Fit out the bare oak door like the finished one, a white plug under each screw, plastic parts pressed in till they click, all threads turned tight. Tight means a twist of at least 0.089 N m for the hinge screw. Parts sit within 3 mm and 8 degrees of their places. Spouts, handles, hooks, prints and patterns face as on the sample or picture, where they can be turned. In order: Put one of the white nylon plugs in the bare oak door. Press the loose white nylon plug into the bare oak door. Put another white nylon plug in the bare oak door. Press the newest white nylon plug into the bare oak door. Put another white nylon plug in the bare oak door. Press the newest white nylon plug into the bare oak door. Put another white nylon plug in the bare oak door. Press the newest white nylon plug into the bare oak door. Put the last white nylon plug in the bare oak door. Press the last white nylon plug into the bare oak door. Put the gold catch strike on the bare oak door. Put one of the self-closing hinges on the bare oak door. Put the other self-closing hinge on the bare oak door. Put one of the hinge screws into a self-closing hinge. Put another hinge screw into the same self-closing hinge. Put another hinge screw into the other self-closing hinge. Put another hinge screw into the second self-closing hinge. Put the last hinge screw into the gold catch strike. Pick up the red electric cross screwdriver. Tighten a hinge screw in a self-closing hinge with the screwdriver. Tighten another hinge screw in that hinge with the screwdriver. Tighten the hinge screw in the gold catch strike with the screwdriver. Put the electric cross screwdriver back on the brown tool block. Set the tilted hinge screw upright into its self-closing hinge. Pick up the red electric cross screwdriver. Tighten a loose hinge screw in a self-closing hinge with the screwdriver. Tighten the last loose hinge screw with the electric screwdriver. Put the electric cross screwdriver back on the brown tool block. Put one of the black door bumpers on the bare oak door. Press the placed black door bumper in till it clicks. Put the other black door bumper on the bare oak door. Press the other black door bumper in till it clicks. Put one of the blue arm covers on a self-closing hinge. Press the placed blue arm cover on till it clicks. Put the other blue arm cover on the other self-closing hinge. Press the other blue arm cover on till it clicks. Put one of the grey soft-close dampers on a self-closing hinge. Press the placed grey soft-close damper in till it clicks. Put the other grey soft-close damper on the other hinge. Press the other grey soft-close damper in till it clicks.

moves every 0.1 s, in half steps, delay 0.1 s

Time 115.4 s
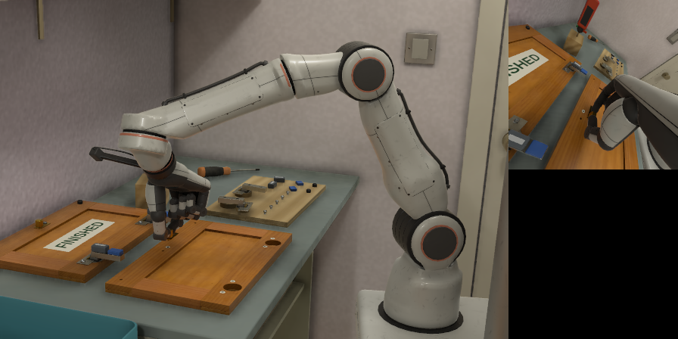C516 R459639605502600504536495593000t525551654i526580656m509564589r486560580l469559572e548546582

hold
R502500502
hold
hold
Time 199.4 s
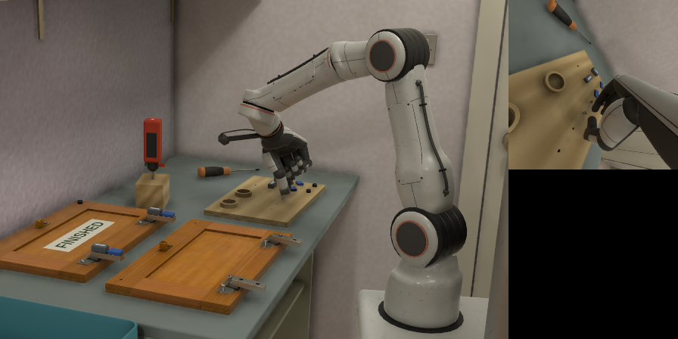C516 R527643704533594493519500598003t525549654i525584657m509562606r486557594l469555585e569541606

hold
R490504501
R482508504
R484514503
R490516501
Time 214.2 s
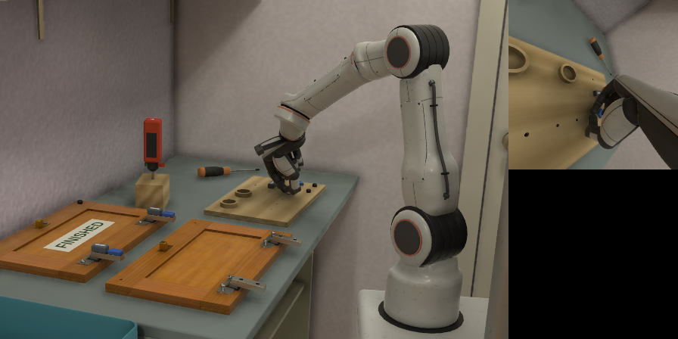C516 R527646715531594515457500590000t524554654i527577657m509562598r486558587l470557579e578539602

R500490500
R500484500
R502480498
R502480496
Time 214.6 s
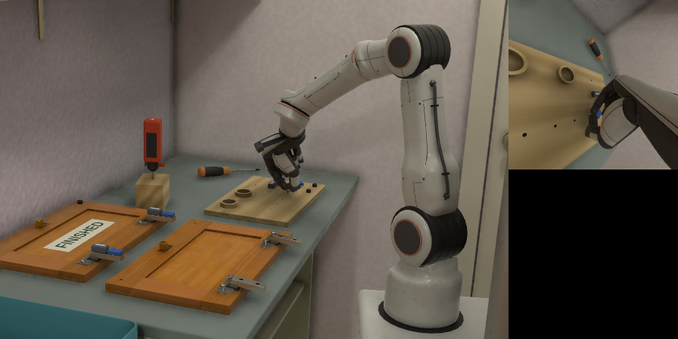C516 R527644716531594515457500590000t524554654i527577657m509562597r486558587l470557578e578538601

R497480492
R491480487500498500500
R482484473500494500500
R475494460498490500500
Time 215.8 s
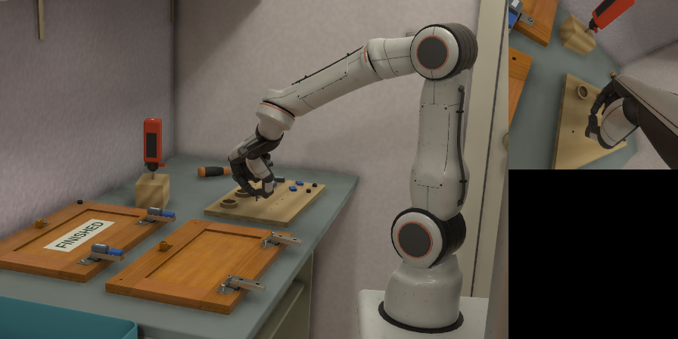C516 R504639682525594522435500576000t524554654i527577657m509562597r486558587l470557578e587537587

R438502411498480502500
R438500411498482502500
R438500407496480502500
R440500409496480500500
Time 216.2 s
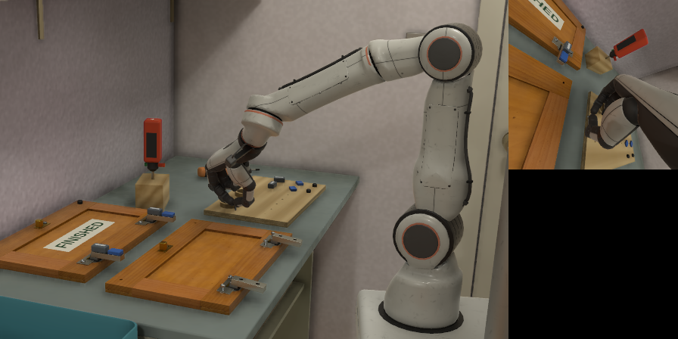C516 R491640662522594526425499566000t524554654i527577657m509562597r486558587l470557578e589537586

R440502411498480500500
R438502411498480500500
R438500411498480500500
R440500411498480500500
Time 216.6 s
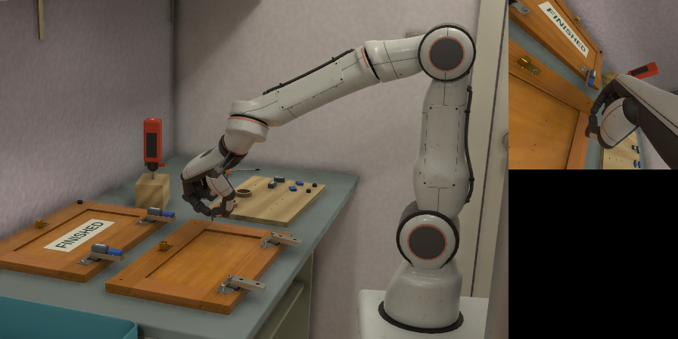C516 R478640643518594529416500554000t524554654i527577657m509562597r486558587l470557578e588537587

R440500411498480500500
R440500413498480500500
R447500424498484500500
R457500437498486502500
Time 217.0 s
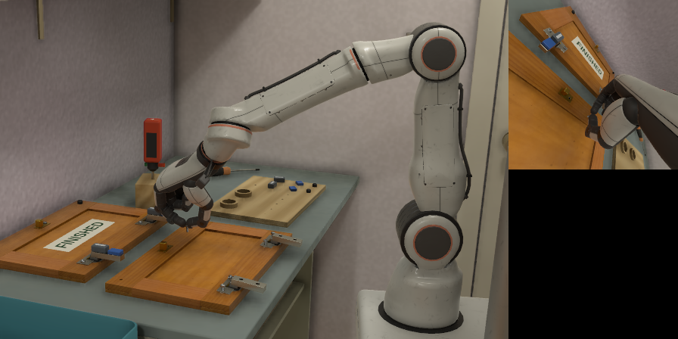C516 R465640624515594532409500541000t524554654i527577657m509562597r486558587l470557578e583537587

R466500451498488502500
R477500466498492500500
R486502481498496500500
R495504492
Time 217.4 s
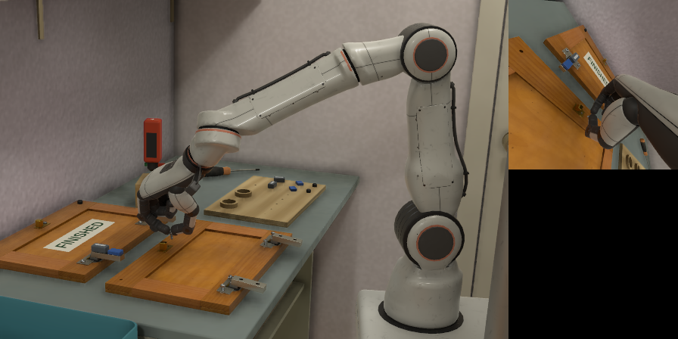C516 R459640615513594533406500535000t524554654i527577657m509562597r486558587l470557578e578537587

R500504498
hold
hold
hold
hold
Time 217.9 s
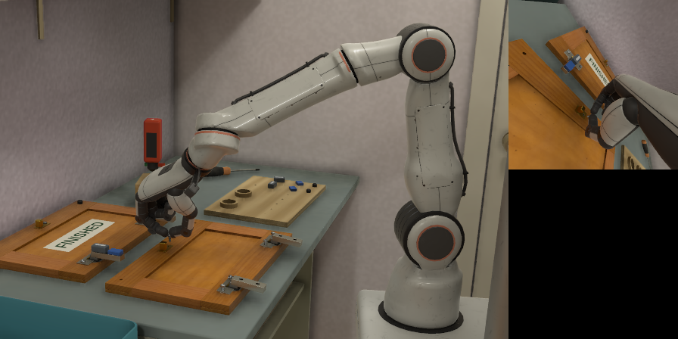C516 R458641614512594532406500534000t524554654i527577657m509562597r486558587l470557578e577537587

hold
R502498502
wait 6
R500500498
R497502494
R497502492
R497502492
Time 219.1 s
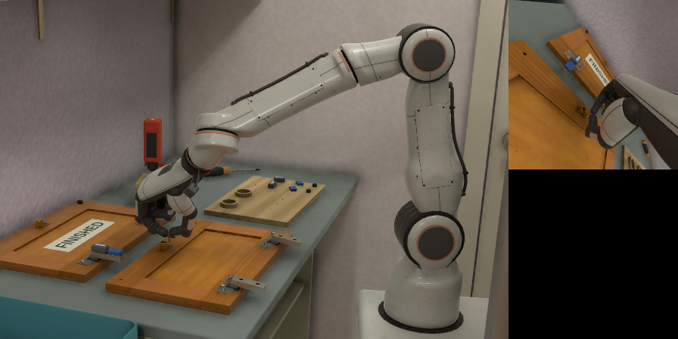C516 R458641614512594532406500535000t524554654i527577657m509562597r486558587l470557578e577537587

R497502494
R500504498
hold
hold
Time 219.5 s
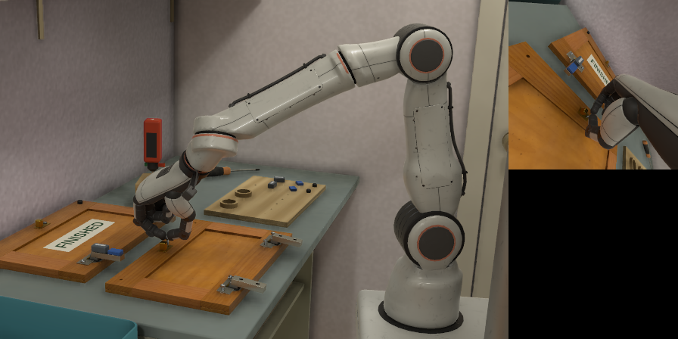C516 R457642613512594532406500535000t524554654i527577657m509562597r486558587l470557578e576537587

hold
hold
R500500502
R500502502
R502504500
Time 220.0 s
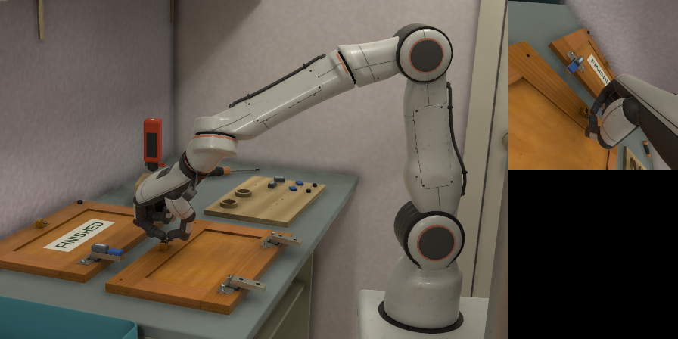C516 R457642613512594532406500535000t524554654i527577657m509562597r486558587l470557578e576537587

R502504500
hold
hold
R502496502
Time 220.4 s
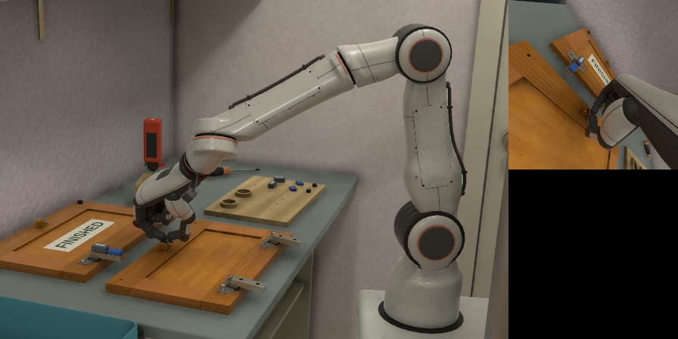C516 R457643613512594532406500534000t524554654i527577657m509562597r486558587l470557578e575537587

R502492502
R502492500
R500496498
hold
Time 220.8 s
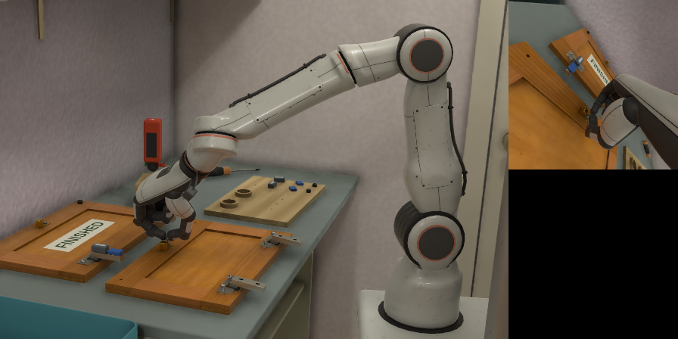C516 R457642613512594532406500535000t524554654i527577657m509562597r486558587l470557578e576537587

R500502500
R502504500
R502506502
hold
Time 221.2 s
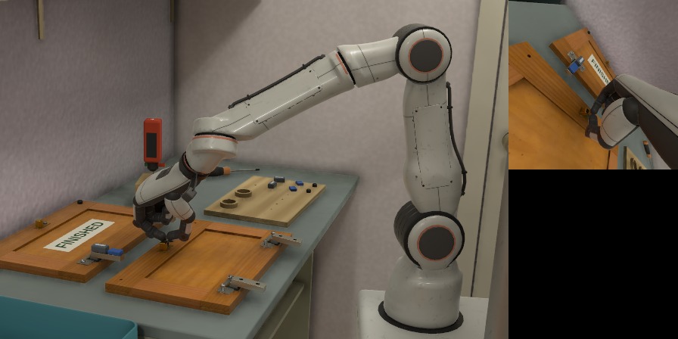C516 R457643612512594532406500535000t524554654i527577657m509562597r486558587l470557578e575537587

hold
R502498500
hold
hold
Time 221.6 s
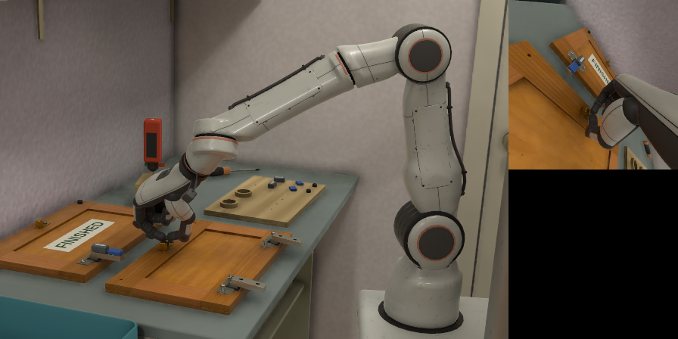C516 R457643612512594532406500535000t524554654i527577657m509562597r486558587l470557578e575538587

R500500500
R500502500
R502504502
R502502502
R502496500
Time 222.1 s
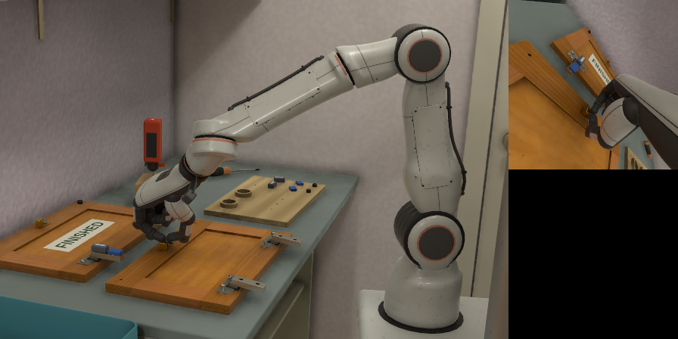C516 R457644612512594532406500535000t524554655i527577657m509562597r486558587l470557578e575538587

R500490500t502504499i500498500r500501499
hold
hold
R502498500t499502499i500498499
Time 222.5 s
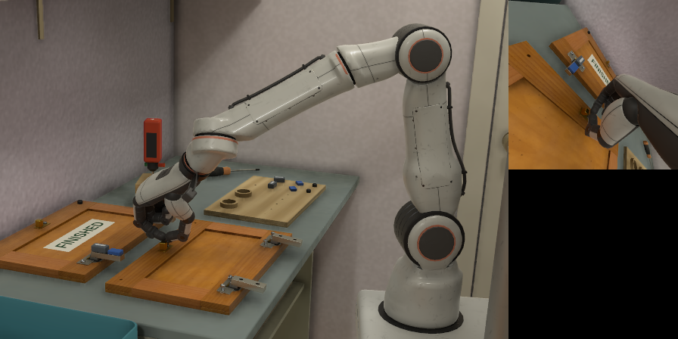C516 R457643612512594532406500534000t526556654i527576657m509562597r486559586l470557578e575537587

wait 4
R502496500
R502494502t500498500i500502499m500500502r500499502l501499502
R503494508t500494501i499506500m500499505r500498504l500499502
R505494512t500492501i499508500m499500508r500499507l500500504
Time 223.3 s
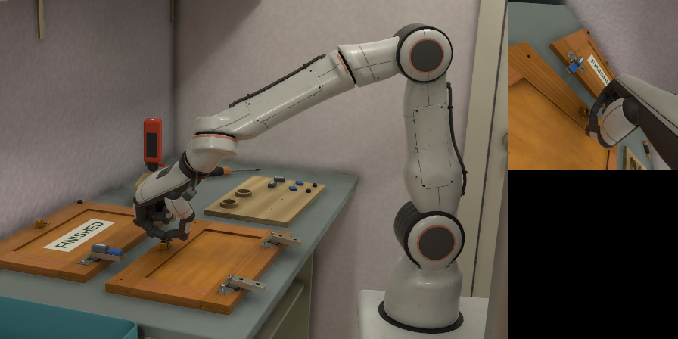C516 R457642612512594532406500535000t525556654i526577656m509562598r486558587l470557579e576537587

R505496510m499499505l500500502
Rm500501503r500500503l500500502
Rr500500501l500499502
Ri500501500
Rl501499502
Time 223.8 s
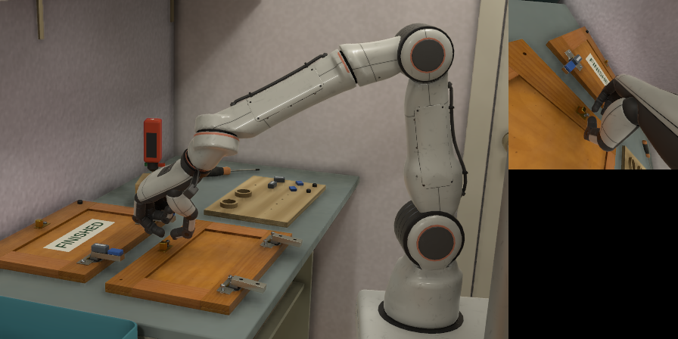C516 R457642614512594532406500535003t524548655i526584656m509562605r486557594l469556583e576537587

hold
R502498500
R502490500
R502480500
R502472502494500503500
R502470504488500505500
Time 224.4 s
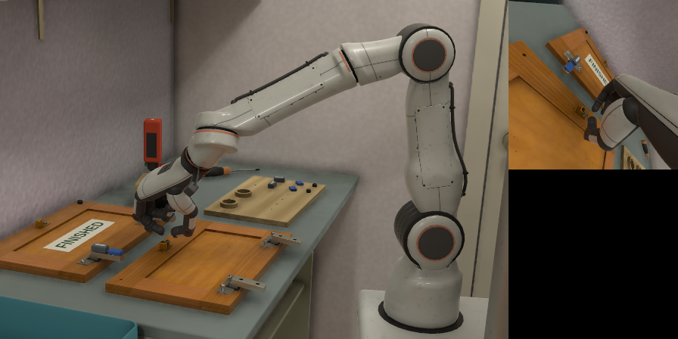C516 R457640614512594532406500535004t524548655i526585656m509562605r486557594l470555584e577537587

R503456506479500508500
R503444508471500511500
R503448508473500510500
R503466506483500508500
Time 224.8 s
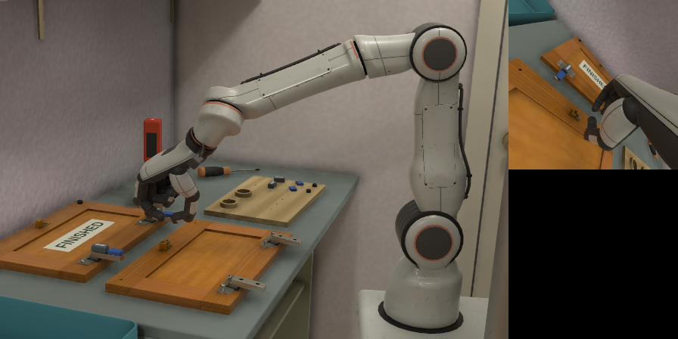C516 R457631614507598518406500534004t524548655i526585656m509562605r486557594l470555584e584537587

R502484502492500503500
hold
hold
hold
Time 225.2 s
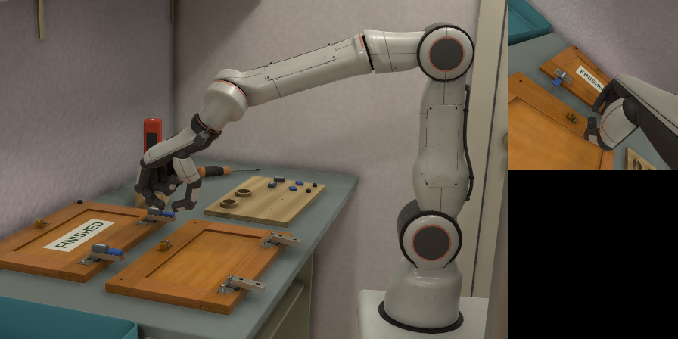C516 R457627614504599510406500534004t524548655i526585656m509562605r486557594l470555584e586537587

Rt500499501i499502503m499500501
Rt500489512i498515515m499498514r500500504l501499502
Rt499467522i497537522m497517547r499503537l502497520
Rt498449519i502552516m497558566r496538571l499514554
Rt500454508i503542504m497576553r495577569l491557565
Rt498470498i507523497m500558521r498576537l486587538
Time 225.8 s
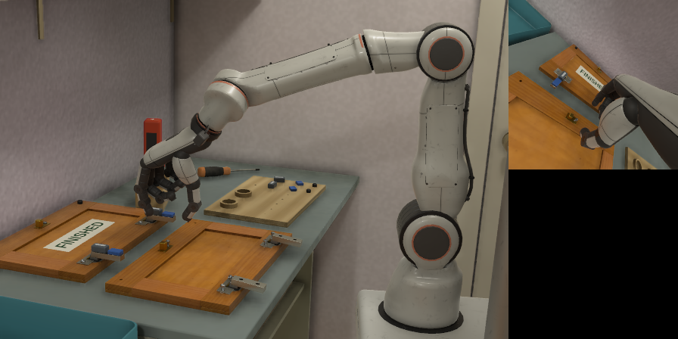C516 R457627614504599510406500534067t523515677i523625680m506581656r485562637l471552612e586537587

Rt498487497i505508498m501529502r501547507l493568506
Rm500516499r501524498l499536491
Rr500514498l501513494
Rl500507497
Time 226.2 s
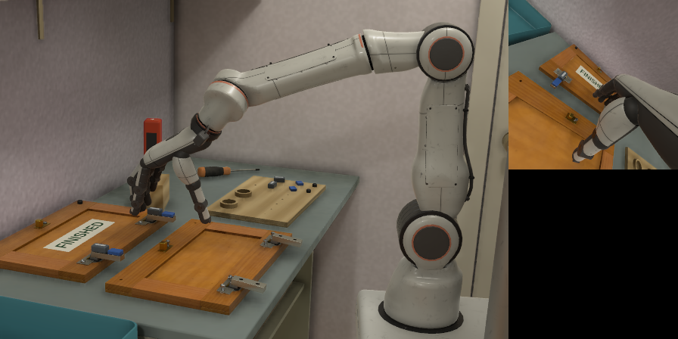C516 R457627614504599510406500534136t521485675i530646678m506644678r483642674l460640649e586537587

Rr500502500
R500494502t500509502i500495501m500495500r500495500l500496502
R502486504t500514502i500490501m500489500r500489500l500492504
R505482514t500514501i500490500m500488500r500488500
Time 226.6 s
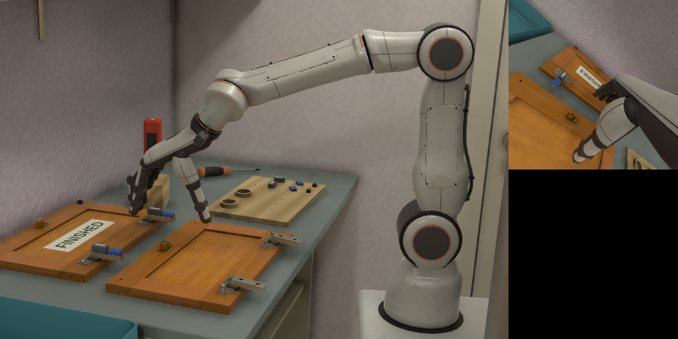C516 R457627614504599510406500534136t521487676i530645678m505648678r482649673l460645647e586537587

R509484535498498500500t500510499m500488500r500488500l500496502
R515490561496494500500t500508499i500493499m500488500r500488500l500497502
R523492586496492500500t500511500i500489500m500488500r500488500l500496502
R527490602496492502500t500512500i500489500m500488500r500488500l501493503
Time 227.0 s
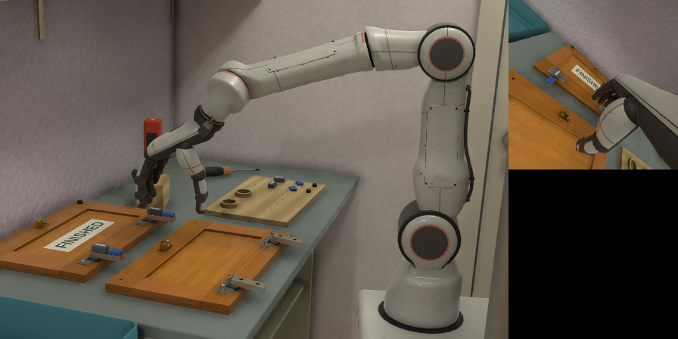C516 R459624621504600509405501532107t521504676i530633678m505631678r482632673l460638651e587537587

R527490608496492502500t500505500i500489500m500495500r500495500l500490503
R529490610498490500500t500503500i500496500m500495500r500495500l500488502
R529490610498490500500t500502500i500496500m500496500r500496500l500492501
R529492610498490500500t500506500m500498500l500496500
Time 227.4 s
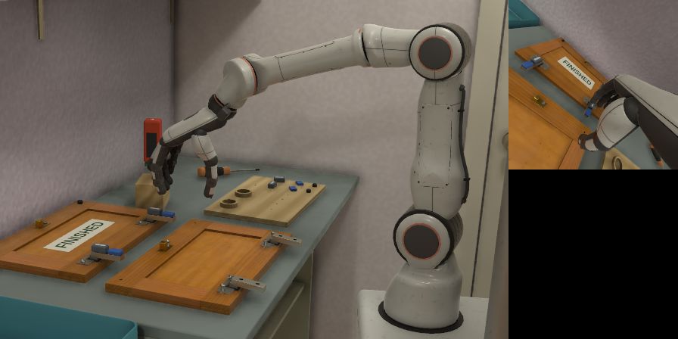C516 R464622643502600505403501525086t521513677i530620678m506621678r482621673l461624655e585537588

R527492610498490500500t500499500i500499500m500499500r500499500l500499500
R527490610498490500500t500504500i500497500m500498500
R529490608498490500500t500499500i500499500m500499500
R529490606498492500500
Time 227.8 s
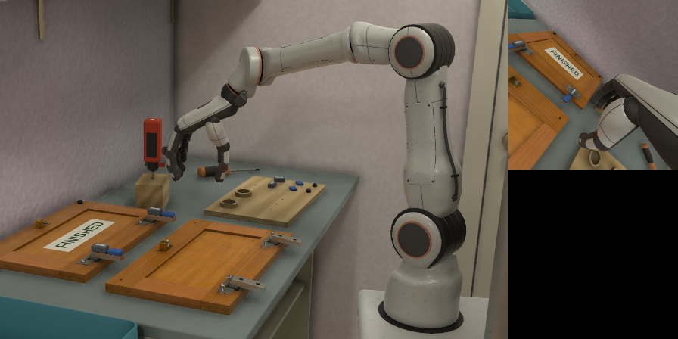C516 R470620667501600503401501517081t521516677i530618678m506618678r483618673l461621655e577538596

R529490610498492500500t500499500
R521492605498492502500
R506494598498492502500
R483494582500494500500
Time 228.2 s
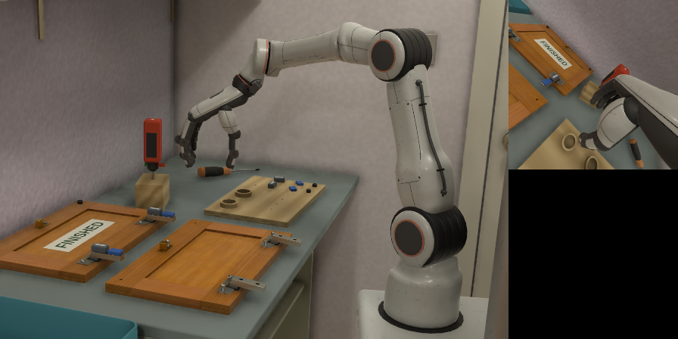C516 R475617690500600500401500510080t521516677i530617678m506617678r482618673l461621655e570542610

R447496563
R420498545502498500500
R401498537
R398498533
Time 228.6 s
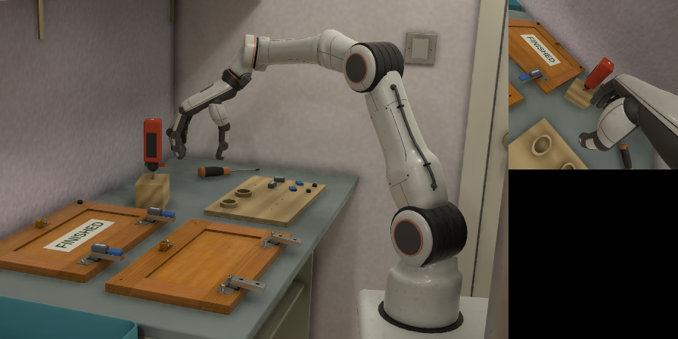C516 R465617705500600499400500506080t521516677i530617678m506617678r482618673l461621655e559551626

R408498526502502502500
R420498523
R441496517
R459496510
